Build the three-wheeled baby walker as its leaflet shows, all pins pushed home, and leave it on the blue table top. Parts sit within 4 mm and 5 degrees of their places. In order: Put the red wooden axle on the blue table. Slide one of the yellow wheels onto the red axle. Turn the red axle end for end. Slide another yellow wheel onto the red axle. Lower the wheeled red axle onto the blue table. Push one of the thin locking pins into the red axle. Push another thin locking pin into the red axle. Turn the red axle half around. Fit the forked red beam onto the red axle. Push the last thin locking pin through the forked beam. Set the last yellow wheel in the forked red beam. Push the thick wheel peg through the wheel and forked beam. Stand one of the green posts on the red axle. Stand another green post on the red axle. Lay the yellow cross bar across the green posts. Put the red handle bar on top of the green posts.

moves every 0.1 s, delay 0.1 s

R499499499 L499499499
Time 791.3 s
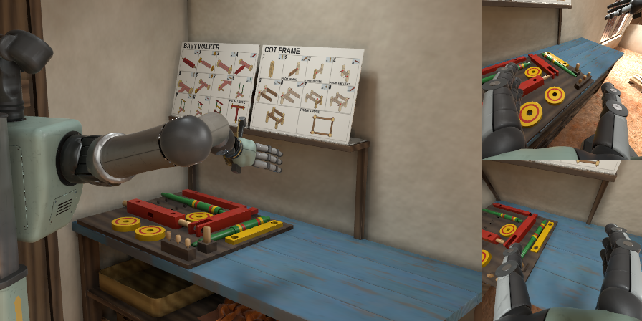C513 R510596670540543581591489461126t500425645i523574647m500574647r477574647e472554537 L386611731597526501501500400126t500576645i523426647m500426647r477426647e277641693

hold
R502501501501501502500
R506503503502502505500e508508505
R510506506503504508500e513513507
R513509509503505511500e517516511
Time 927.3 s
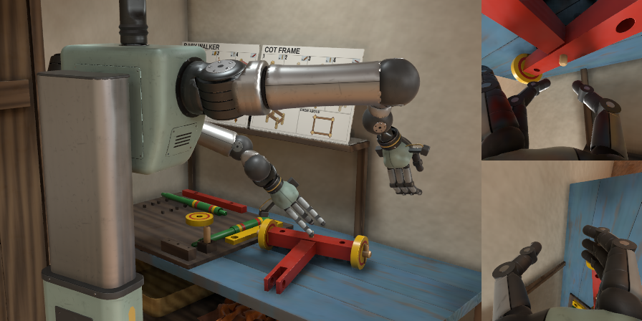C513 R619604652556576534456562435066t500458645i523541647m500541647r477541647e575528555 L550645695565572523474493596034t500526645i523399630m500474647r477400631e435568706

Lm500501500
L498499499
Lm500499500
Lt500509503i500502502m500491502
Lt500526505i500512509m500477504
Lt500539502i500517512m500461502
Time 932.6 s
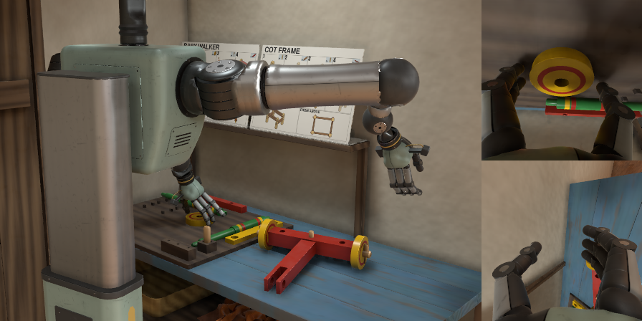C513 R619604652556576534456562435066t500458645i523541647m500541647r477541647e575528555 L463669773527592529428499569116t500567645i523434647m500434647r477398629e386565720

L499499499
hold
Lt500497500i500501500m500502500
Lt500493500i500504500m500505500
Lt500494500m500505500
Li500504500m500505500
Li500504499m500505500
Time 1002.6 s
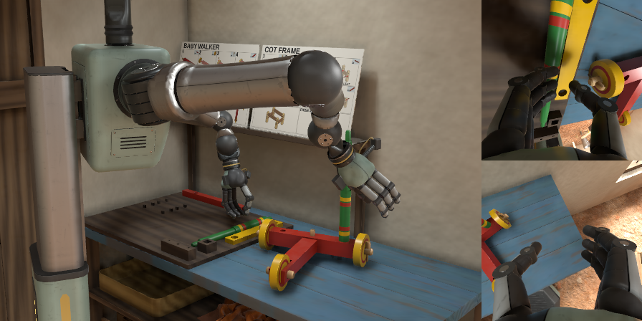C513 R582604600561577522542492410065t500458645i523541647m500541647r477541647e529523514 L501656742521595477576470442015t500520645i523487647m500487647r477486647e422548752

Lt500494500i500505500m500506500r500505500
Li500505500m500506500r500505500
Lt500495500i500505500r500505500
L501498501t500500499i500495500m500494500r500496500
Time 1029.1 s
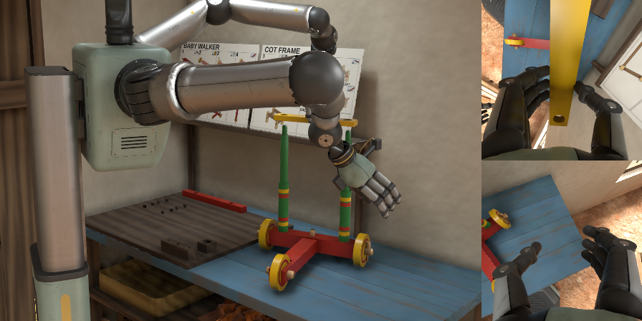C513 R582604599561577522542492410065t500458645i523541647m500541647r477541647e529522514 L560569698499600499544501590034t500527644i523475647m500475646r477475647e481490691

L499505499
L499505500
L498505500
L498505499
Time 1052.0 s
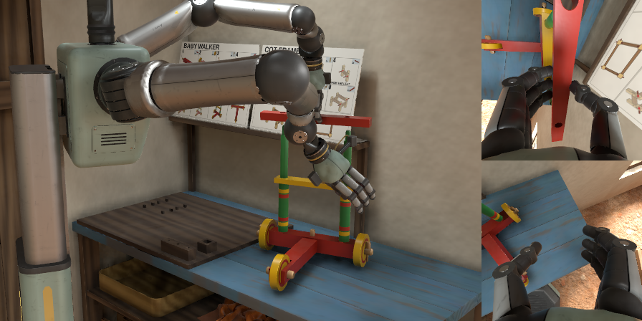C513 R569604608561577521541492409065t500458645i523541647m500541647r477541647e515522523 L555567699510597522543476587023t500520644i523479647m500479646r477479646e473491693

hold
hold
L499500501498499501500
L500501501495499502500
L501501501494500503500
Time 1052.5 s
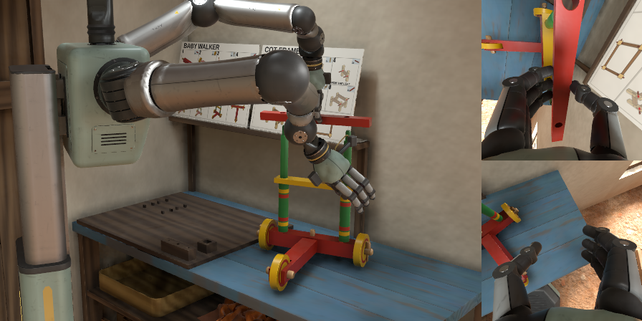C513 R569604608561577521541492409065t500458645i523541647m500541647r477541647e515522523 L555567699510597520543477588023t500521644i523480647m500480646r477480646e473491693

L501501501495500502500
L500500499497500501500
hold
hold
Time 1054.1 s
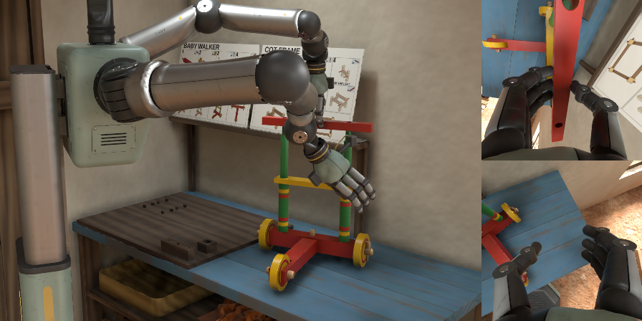C513 R569604608561577521541492409065t500458645i523541647m500541647r477541647e515522523 L557571699507599515543483589023t500521644i523480647m500480646r477480646e475495692

L497505500
L497505501
L498504501
L498504501
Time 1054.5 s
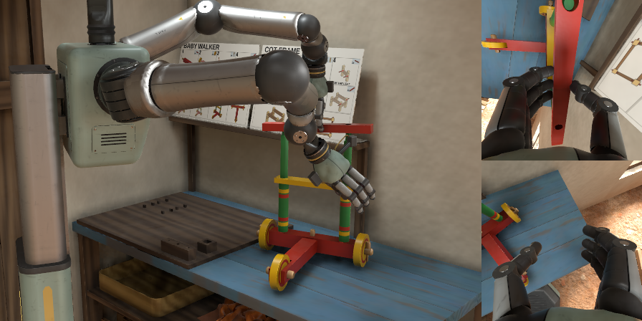C513 R569604608561577521541492409065t500458645i523541647m500541647r477541647e515523523 L556574699507599515543483589023t500521644i523480646m500480646r477480646e476496693

L497505501
L497505501
L497505501
L497505500
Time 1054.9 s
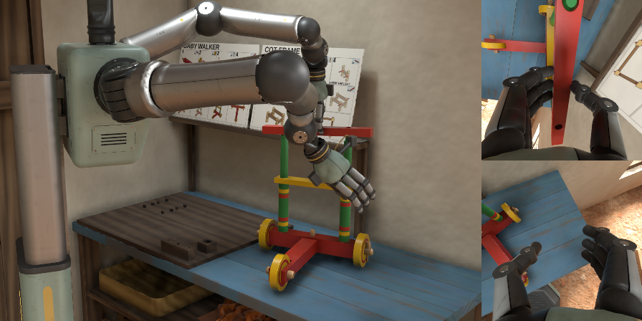C513 R569604608561577521541492409065t500458645i523541647m500541647r477541647e515522523 L557576699507599515543483589023t500521644i523480646m500480646r477480646e476497694

L498504500
L498503500
L498502501
L497502501
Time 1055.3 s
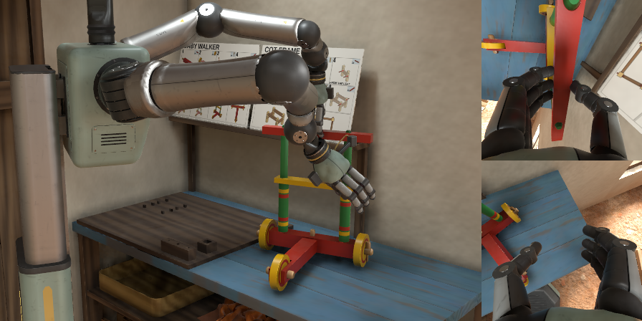C513 R569604608561577521541492409065t500458645i523541647m500541647r477541647e515522523 L557578699507599515543483589023t500521645i523481646m500481646r477480646e476498695

L497499501
hold
hold
hold
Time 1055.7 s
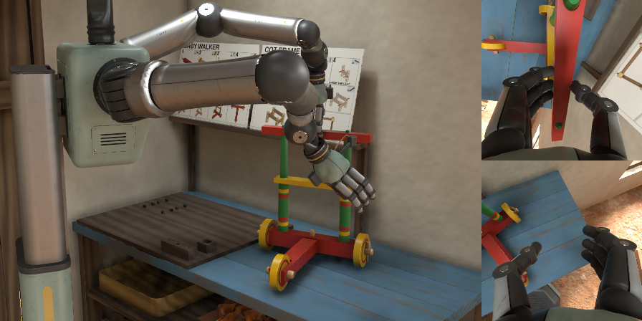C513 R569604608561577521541492409065t500458645i523541647m500541647r477541647e515523523 L556578699507599515543483589023t500521645i523481646m500481646r477481646e476498695

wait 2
Lt500487496i500508498m500508498r500508498
Lt500498500i500501500m500501500r500501500
Lt500501500i500499500m500499500r500499500
L498500501
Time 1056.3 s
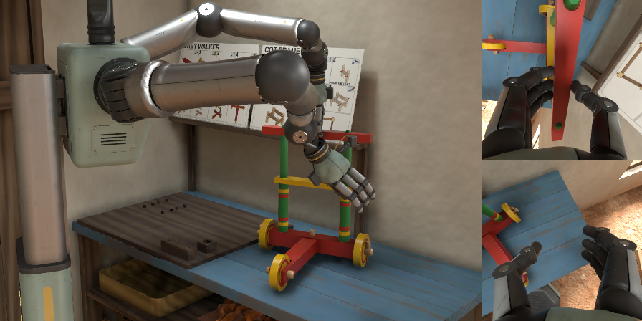C513 R569604608561577521541492409065t500458645i523541647m500541647r477541647e515522523 L556578699507599515543483589024t500522645i523481646m500480646r477480646e476498695

Li500499500m500499500r500499500
Lt500500499i500499500m500499500r500499500
Lt500503500i500496500m500496500r500496500
Lt500508500i500491500m500491500r500491500
L497499501t500508500
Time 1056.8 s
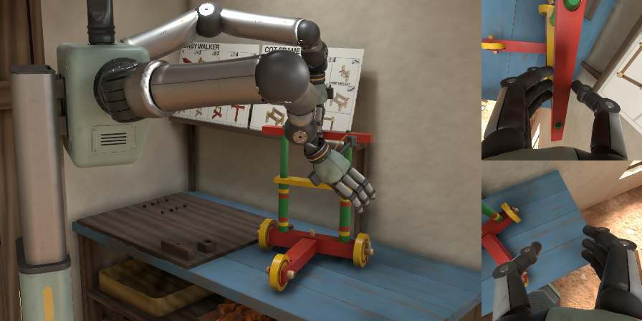C513 R569604608561577521541492409065t500458645i523541647m500541647r477541647e515522523 L556578699507599515543483589030t500525645i523477646m500477646r477477646e476498695

Lt500506500m500495500r500495500
hold
Lt500501500
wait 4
L498496500
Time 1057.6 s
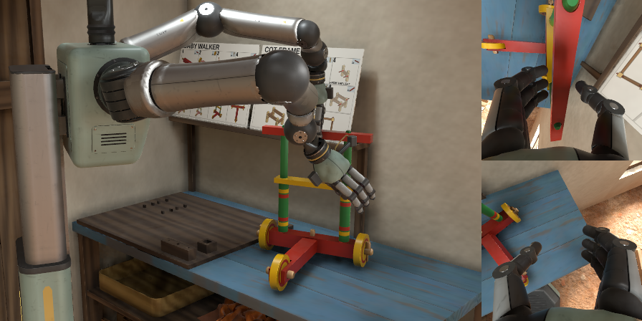C513 R569604608561577521541492409065t500458645i523541647m500541647r477541647e515522523 L556578699507599515543483589043t500532645i523470646m500471646r477470646e476498695

L497488500
L497480499
L496473498
L493468497
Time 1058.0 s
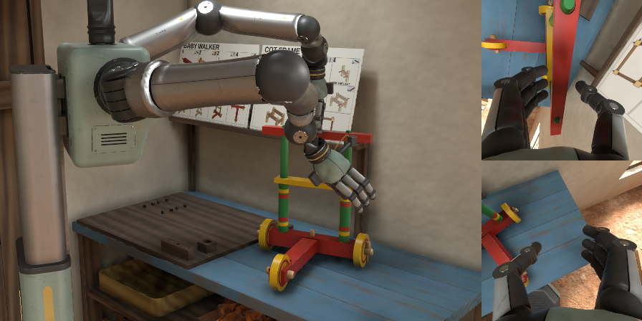C513 R569604608561577521541492409065t500458645i523541647m500541647r477541647e515522523 L556574699507599515543483589043t500532645i523470646m500470646r477470646e475496693

L488464494500501498500e487476497
L479467489499501496500e476467514
L467471484498500494500e468467530
L459477479498501492500e462470535
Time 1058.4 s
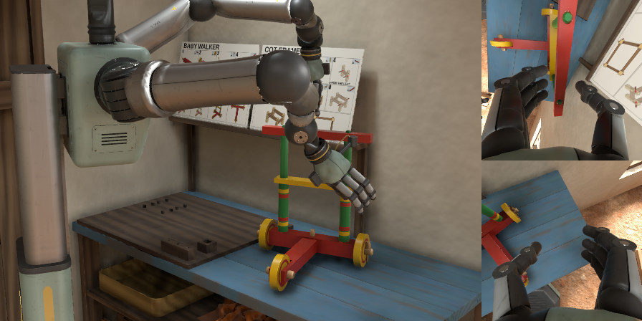C513 R570604608561577521541492409065t500458645i523541647m500541647r477541647e515522523 L552559695510598515544482588043t500532645i523470646m500470646r477470646e469485695

L455485476498502492500e461474531
L453494472498502493500e465482528
L454501471498501493500e472490527
L456508472498501493500e477496525
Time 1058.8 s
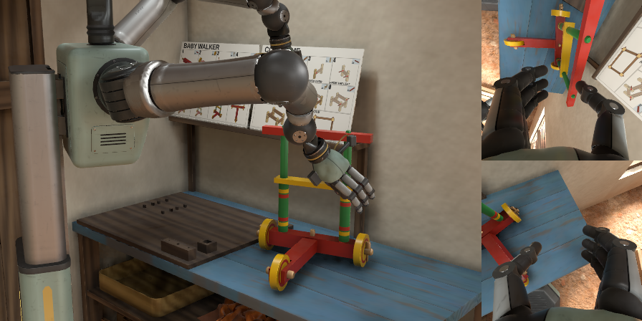C513 R569604608561577521541492409065t500458645i523541647m500541647r477541647e515523523 L534552685523597512543479588043t500532645i523470646m500470646r477470646e451473710

L457517475498501493500
L462522479498502493500
L470523484498502494500
L480519490499501497500
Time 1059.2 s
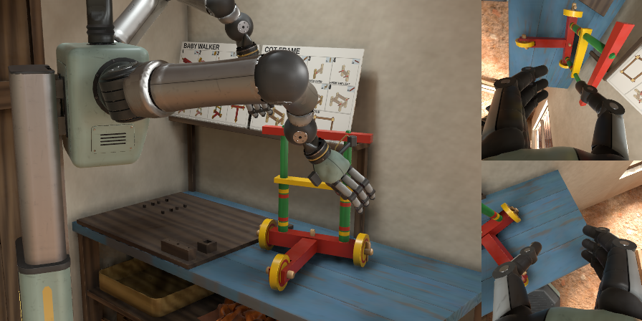C513 R569604608561577521541492409065t500458645i523541647m500541647r477541647e515523523 L516558674534593510542476588043t500532645i523470646m500470646r477470646e443473720

L491510495499500499500
hold
hold
hold
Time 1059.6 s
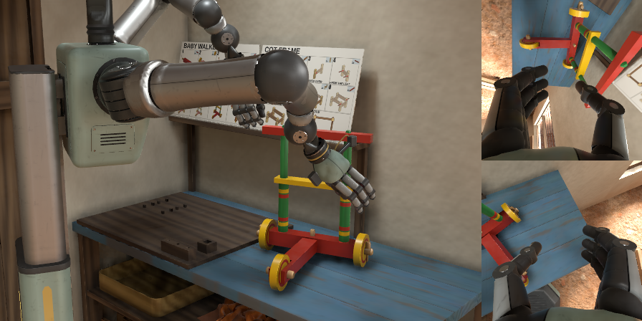C513 R569604608561577521541492409065t500458645i523541647m500541647r477541647e515523523 L512564671538592508541475588043t500532645i523470646m500470646r477470646e443474722

hold
hold
L499499500
L500499500
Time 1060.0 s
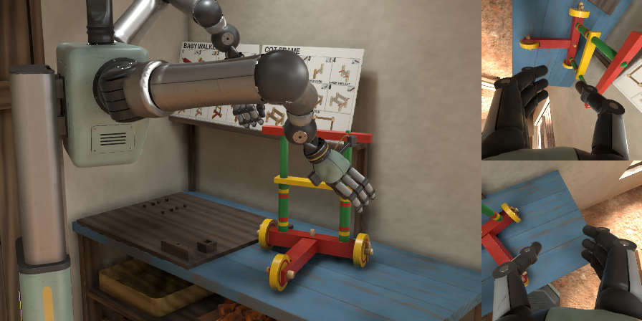C513 R569604608561577521541492409065t500458645i523541647m500541647r477541647e515523523 L511564671537592508541476588043t500532645i523470646m500470646r477470646e443474722

hold
hold
hold
hold
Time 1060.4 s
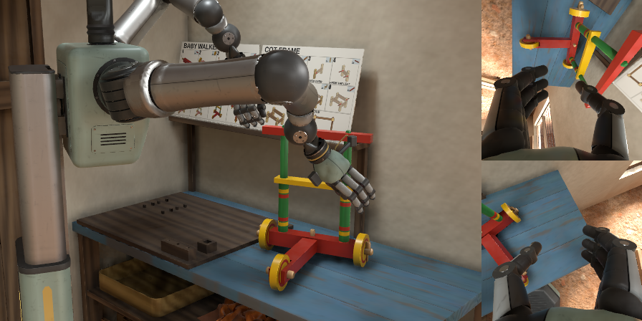C513 R569604608561577521541492409065t500458645i523541647m500541647r477541647e515523523 L512563671537592508541476588043t500532645i523470646m500470646r477470646e443474722

hold
hold
hold
hold
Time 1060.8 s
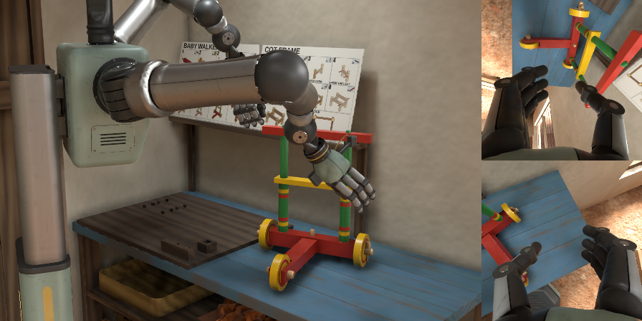C513 R569604608561577521541492409065t500458645i523541647m500541647r477541647e515523523 L512563671537592508541476588043t500532645i523470646m500470646r477470646e443474722

hold
hold
hold
hold
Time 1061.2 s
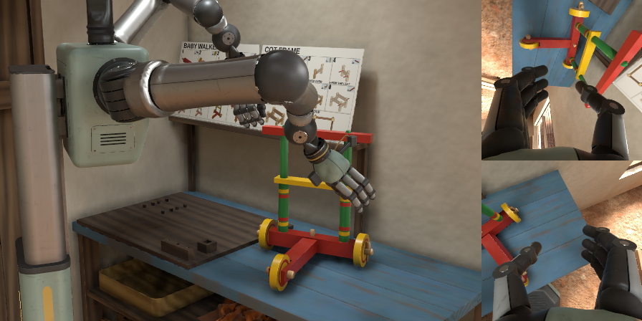C513 R569604608561577521541492409065t500458645i523541647m500541647r477541647e515523523 L512563671537592508541476588043t500532645i523470646m500470646r477470646e443474722

done
